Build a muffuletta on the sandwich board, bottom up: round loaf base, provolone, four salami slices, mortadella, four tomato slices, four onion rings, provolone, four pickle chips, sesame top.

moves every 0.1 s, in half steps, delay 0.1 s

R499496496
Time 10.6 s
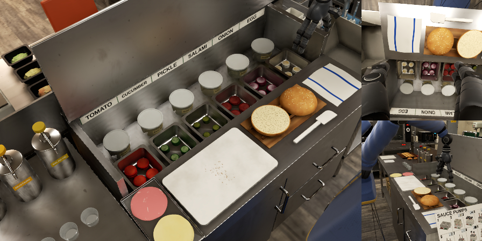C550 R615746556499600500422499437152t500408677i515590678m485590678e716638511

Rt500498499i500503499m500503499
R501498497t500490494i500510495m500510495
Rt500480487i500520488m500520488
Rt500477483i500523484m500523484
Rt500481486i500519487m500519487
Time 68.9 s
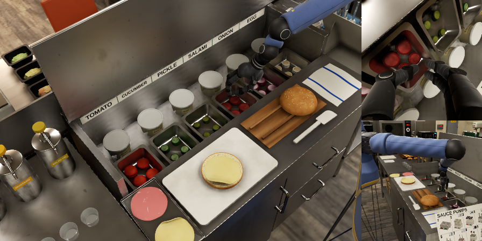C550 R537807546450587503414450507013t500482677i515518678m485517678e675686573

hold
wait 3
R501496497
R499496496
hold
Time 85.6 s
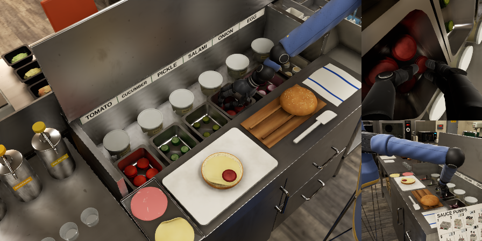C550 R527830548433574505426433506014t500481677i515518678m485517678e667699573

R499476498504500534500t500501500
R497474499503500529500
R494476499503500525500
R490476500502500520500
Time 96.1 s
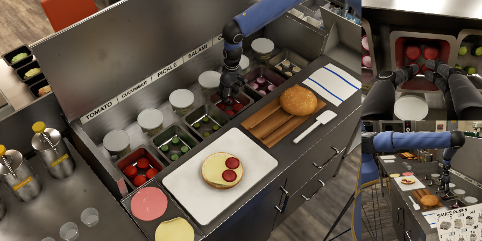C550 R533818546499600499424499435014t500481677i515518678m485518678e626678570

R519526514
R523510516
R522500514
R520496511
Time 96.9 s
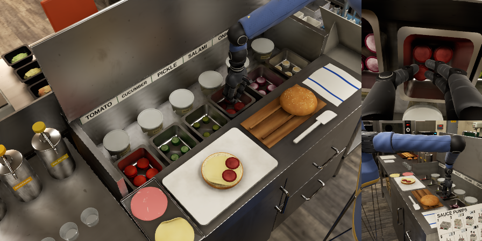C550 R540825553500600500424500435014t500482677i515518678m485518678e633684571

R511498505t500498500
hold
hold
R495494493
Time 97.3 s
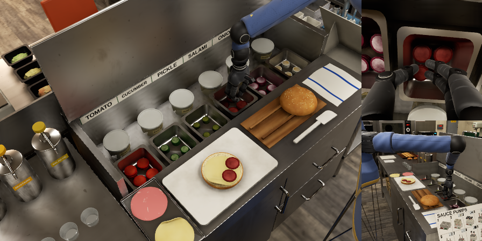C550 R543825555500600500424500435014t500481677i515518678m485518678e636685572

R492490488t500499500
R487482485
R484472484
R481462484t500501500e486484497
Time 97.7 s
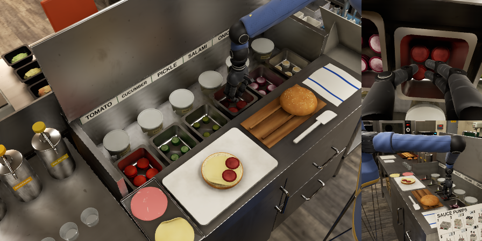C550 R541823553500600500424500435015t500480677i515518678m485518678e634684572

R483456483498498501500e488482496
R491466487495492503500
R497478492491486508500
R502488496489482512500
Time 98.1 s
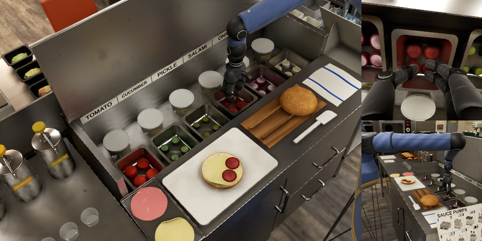C550 R538816550499600499426498433015t500481677i515518678m485518678e634681571

R502488496487480514500
R502488496486480512500
R499488496488480511500
R498488494488482511500
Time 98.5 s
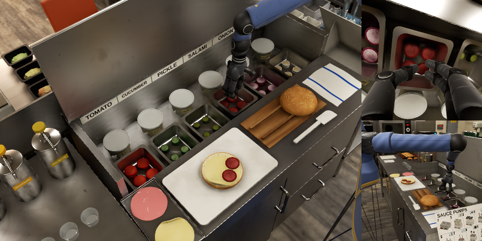C550 R537814550491599489437486424014t500481677i515518678m485518678e643681573

R498488494487482509500m500499500
R502488496485480510500
R501488494485480510500
R499488496486482507500e507500503
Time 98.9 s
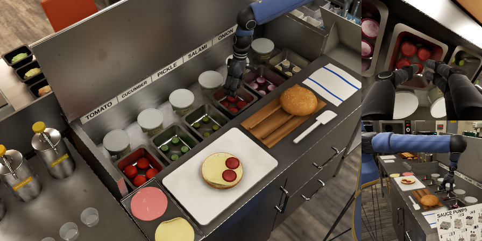C550 R537811549486596478450474417014t500481677i515518678m485517678e649683573

R499488496486482507500e500498500
R499486496486480507500
R501486497485480506500
R499488496485482506500
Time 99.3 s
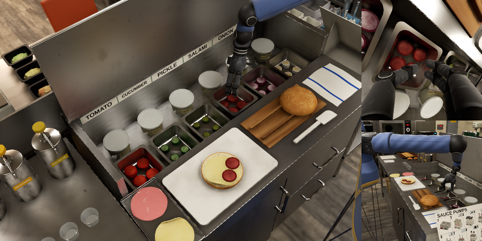C550 R537809548485593465464462415014t500481677i515518678m485517678e650682574

R499490496485484506500
R499490496488486504500
R499492496492490503500
R499494496496494501500
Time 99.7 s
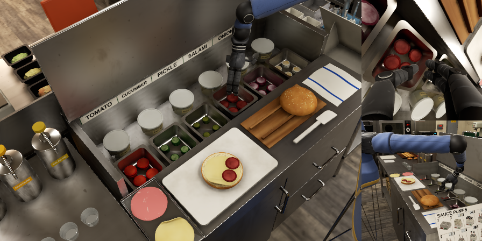C550 R536807547487588454476452416014t500481677i515518678m485517678e648683573

hold
hold
hold
R502520496504500499500
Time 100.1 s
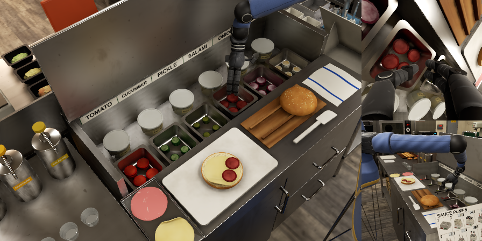C550 R536807547488587451479450416014t500481677i515518678m485517678e647683573

R501544494510500498500
R499564496515500497500
R499570496517500496500e463520496
R502564496515500497500e466516497
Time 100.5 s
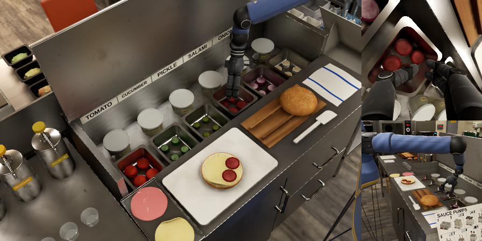C550 R536816547489590457478456413014t500481677i515518678m485517678e643685573

R501552494510502498500e473520497
R503538493e482518495
R503526491503500501500
R502516489
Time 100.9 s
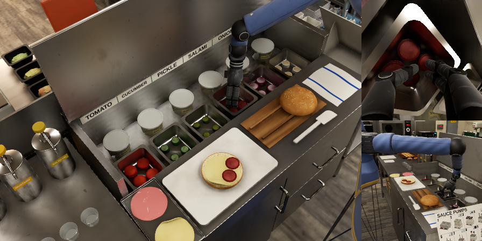C550 R536829546491593463477462410014t500481677i515518678m485517678e638689572

R505516487
R503506491
hold
hold
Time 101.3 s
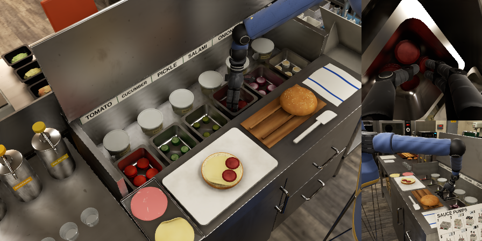C550 R537832545491593464477463410012t500483676i515518678m485517678e637690572

R504498492t500498501
R505494487
R503494483
R501494484497500502500t500498501
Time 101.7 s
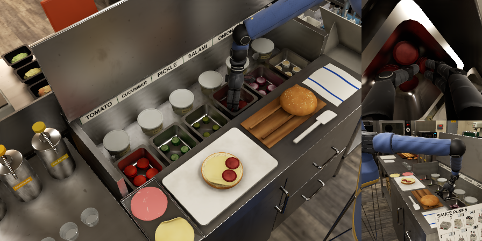C550 R537832544491593464477463410013t500482676i515518678m485517678e638690572

R502492489483500504500
R502490496470500509500
R502490499464500511500
R503488498464500511500t500501500
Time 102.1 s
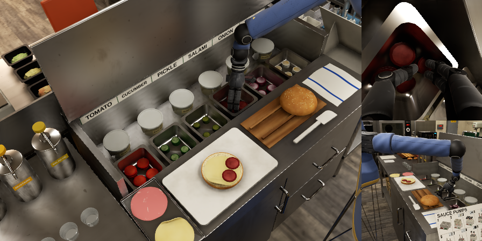C550 R537831542488588454479452415015t500480677i515518678m485517678e641692572

R502486496465500509500
R502484496468500510500
R501482494474502508500t500502499
R501480494477502506500
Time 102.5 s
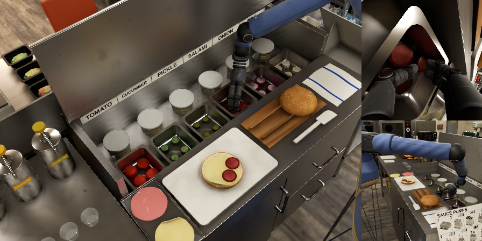C550 R537828541483572433483431430015t500480677i515518678m485517678e643697572

R500478493477500506500
R500480490477500506500
R500480490477500506500
R502480489478500508500
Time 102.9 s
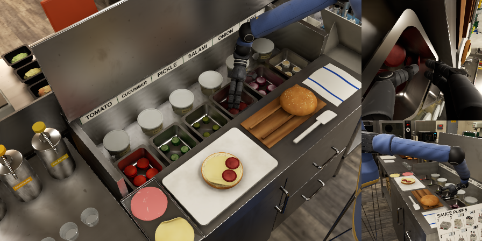C550 R537824540480559422485419443013t500482676i515518678m485517678e644701572

R500480486485500506500
R500484483492500503500
R499488481
R500494483
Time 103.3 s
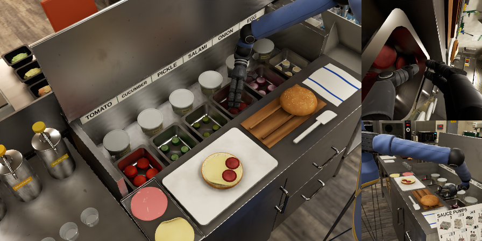C550 R537820537478549415488413453013t500482676i515518678m485517678e645704572

R500502490503500498500
R499508496509500496500e487490499
R499514496521500495500
R500516493531500493500
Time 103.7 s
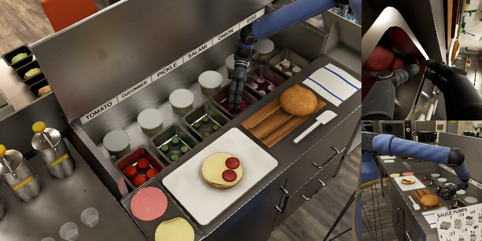C550 R537821535479552417487414450013t500482676i515518678m485517678e645703572

R500516493535500491500
R500516493535500491500
R501510494523500494500
hold
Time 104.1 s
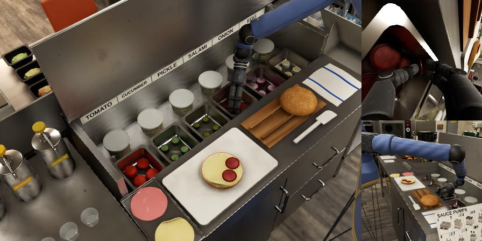C550 R537826535482571432483429431013t500482676i515518678m485517678e645698573

R502498499502500499500
Rt500504500i500495500m500495500
Rt500505500i500494500m500494500
Rt500505500i500494500m500494500
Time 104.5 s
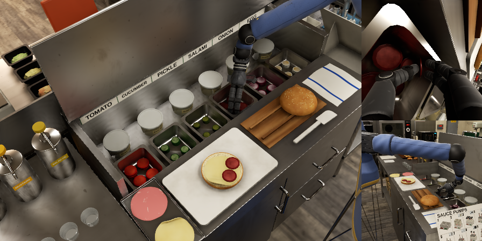C550 R537827535483573434482432429011t500483676i515517678m485516678e645697573

Rt500505500i500494499m500494499
Rt500502500i500494499m500495499
Rt500500499i500499499m500499499
Ri500501500
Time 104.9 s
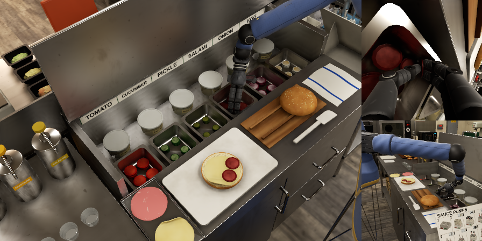C550 R537827535483573434482432429001t500487677i515510678m485510678e644697573

Rt500501499
hold
R501496502
R503494508i500499500
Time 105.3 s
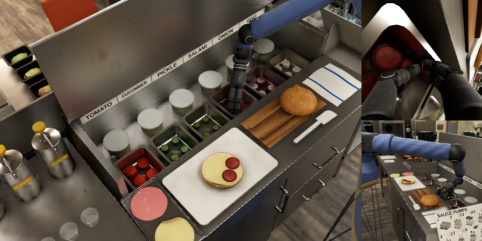C550 R537827535483573434482432429002t500486676i515511678m485510678e644697573

R504480509
R503468508m500500501
R502474503i500499499
R502488499
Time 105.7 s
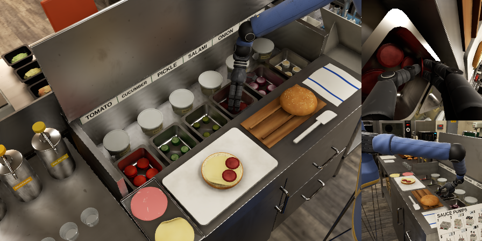C550 R537823537483573434482432429002t500486676i515511678m485511678e646695573

Rm500499499
hold
R502490499
R499456503500498500500
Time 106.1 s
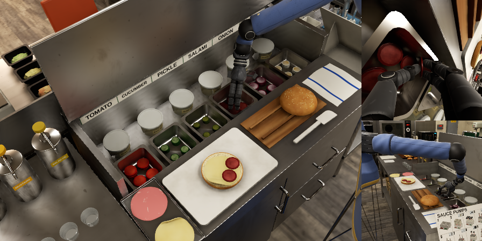C550 R537822537483573434482432429002t500486676i515511678m485511678e646695573

R500418507498496501500e505462504
R500398510498494501500
R498398508499494498500
R496400498497494499500
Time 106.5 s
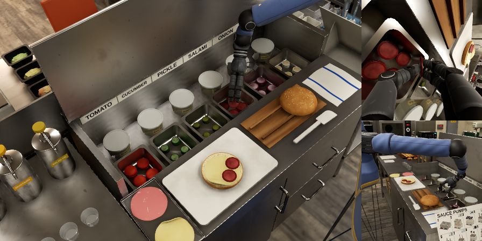C550 R537808539484573434484432429002t500486676i515511678m485511678e649688574

R491402484497492499500
R483418454496488501500
R472440424494486499500e460482498
R468468405494488499500e454492497
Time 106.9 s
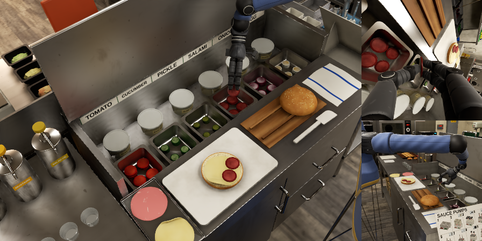C550 R535788535487572431488430429002t500486676i515511678m485511678e650682574

R467488396496488501500e451502495
R468498393494488502500e447508498
R469498395493490500500e445514492
R470498397496490501500e444512490
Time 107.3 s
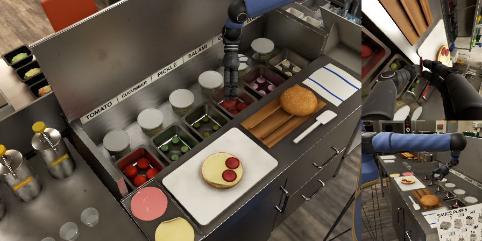C550 R529784514494569428495428431002t500486676i515511678m485511678e640681572

R469500395496490501500
R467496396494490502500
R470498394494490502500
R469498395496490501500e433516483
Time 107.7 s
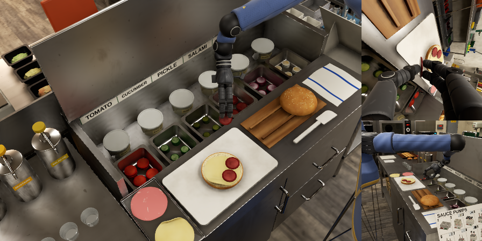C550 R522785491500567425500425433002t500486676i515511678m485511678e628684570

R470500397496490501500e430514483
R467498396496490501500e428516477
R469500395494490499500e424520475
R469498395494490499500e423520470
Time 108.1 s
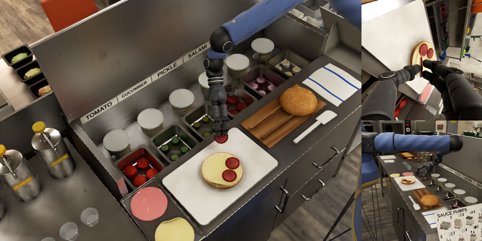C550 R516785469507564424505423436002t500486676i515511678m485511678e612686565

R468500398496492501500e428520470
R471504401496492501500
R475516411496492501500
R483534444
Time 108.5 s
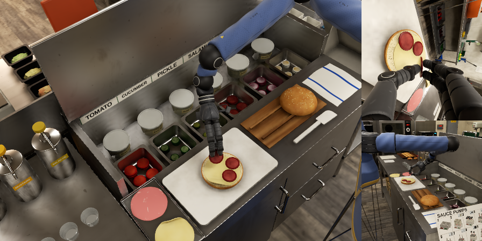C550 R509786446513561422509421439002t500486676i515511678m485511678e595690558

R494546477498498501500
R502540496
R502528499
R502514499
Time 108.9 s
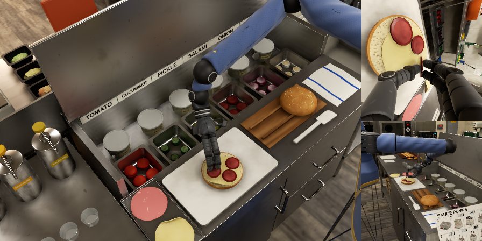C550 R507794439515560422511420441002t500486676i515511678m485511678e589697554

hold
hold
hold
R502494496
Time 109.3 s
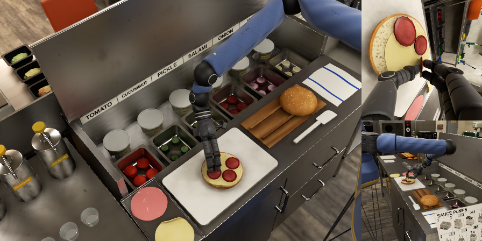C550 R507796439515560422511420441002t500486676i515511678m485511678e589698553

R501492494
R502490492t500499500i500501500m500501500
R502490492t500498500i500502500m500502500e494492499
R500494500t500496500i500504500m500504500
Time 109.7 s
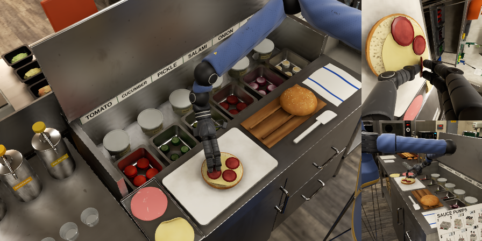C550 R507795438515560422511420441003t500485676i515511678m485511678e589698554

R500496510t500495500i500506500m500507500
R499498520
R497496524i500504500
R495492525
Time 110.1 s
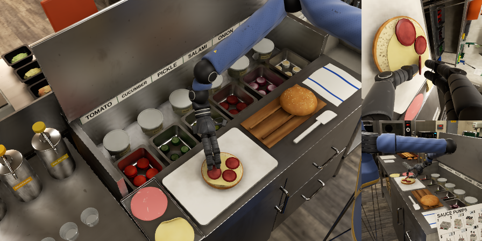C550 R507794441515560422511420441014t500480676i515517678m485517678e589696554

R497484524
R498470518
R501462519
R515474546506506501500t500501500
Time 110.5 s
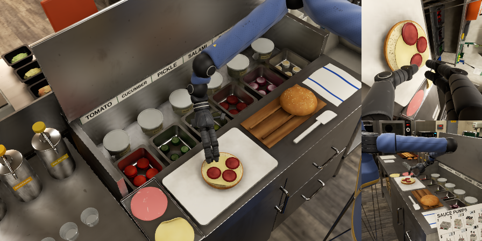C550 R506790447515560422511420441016t500480676i515518678m485518678e591693555

R529492577510510500500t500500501i500501500e558474531
R537498596511512502500t500501500i500500501m500499500e568472531
R536498597511510502500i500499500e567474529
R536500594513510501500
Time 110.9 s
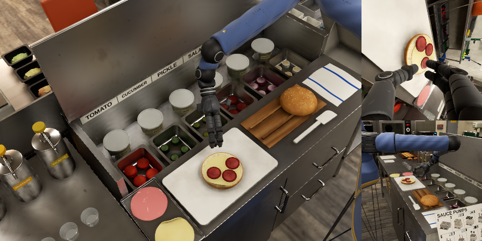C550 R511788465508565425507424435015t500481677i515519678m485518678e603688562

R535504593514512500500
R534496595514512500500i500499500
R536498594512510499500e559478518
R536498594512510499500e556478515
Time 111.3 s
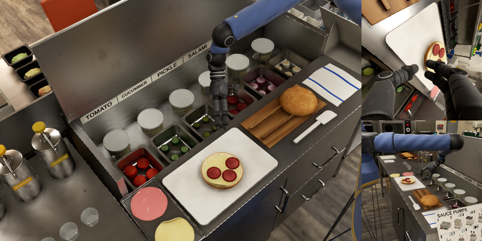C550 R518789486501572431502431428014t500481677i515518678m485518678e618684567

R533498594513510498500e552484512
R536504594513510498500e551490511
R533510594513512498500e547494509
R534518591513512498500e541494506
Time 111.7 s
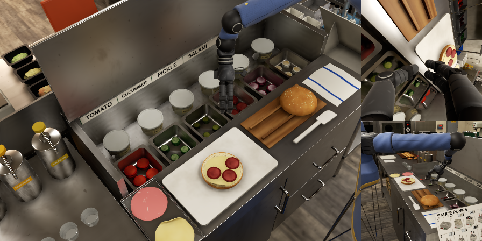C550 R525790508496578437495437422014t500481677i515517678m485517678e632680571

R533528587513510498500e532498504
R530536586513510498500
R530542582510510498500
R529546577510510498500
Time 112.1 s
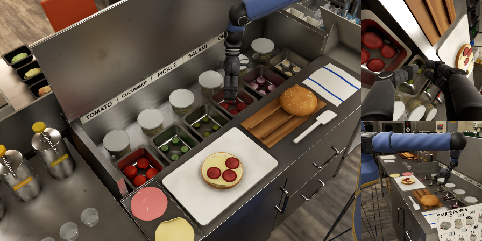C550 R531798528492583445488444418014t500481677i515517678m485517678e641680572

R525540568510508498500
R521530551509506499500
R514520534507504500500e504502502
R507508514
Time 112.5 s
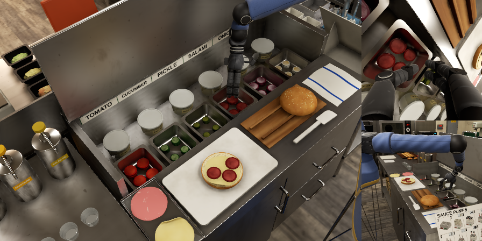C550 R536807543490586450483449416014t500481677i515517678m485517678e645682573

hold
hold
R500510500504502499500
R501528502508502497500
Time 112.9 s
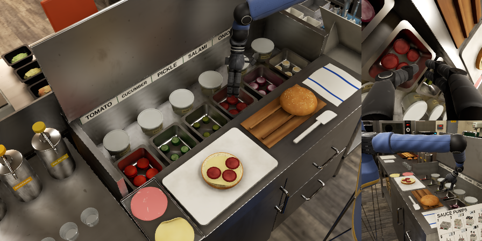C550 R536808544489587451482450415014t500481677i515517678m485517678e645682573

R501544502512502496500
R501554502515502497500
R501558502515502497500
R501558502512502496500e468518496
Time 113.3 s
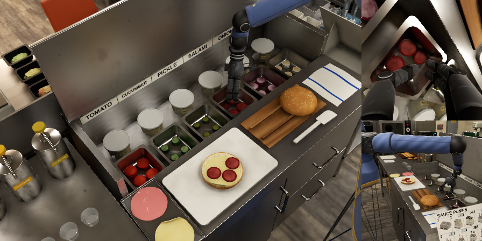C550 R536819545491591459480458411014t500481677i515517678m485517678e642685573

R500548500509502499500e473516499
R501536497e482516498
R503522493
R504516488
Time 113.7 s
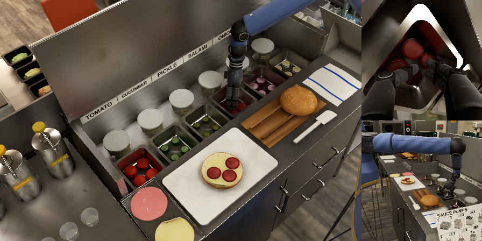C550 R536829546492593464478463410014t500481677i515517678m485517678e637688572

R501508484
R504504485
R504502485
R504498485
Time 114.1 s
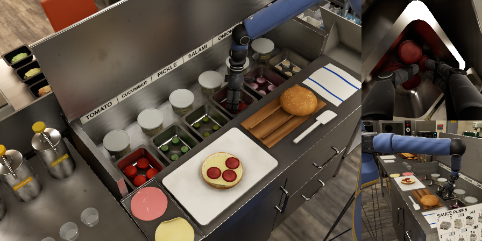C550 R537832543491593464478463410014t500481677i515517678m485517678e637689572

R503496483
R501496484497500499500
R500496490483500504500
R501496497471500508500
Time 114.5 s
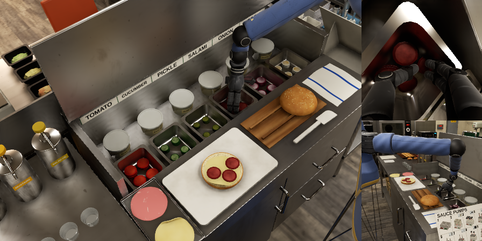C550 R537831540491592462479461411014t500481676i515517678m485517678e637690572

R504496502468500510500
R503492501470500509500
R501488497470500509500
R502484496467500508500
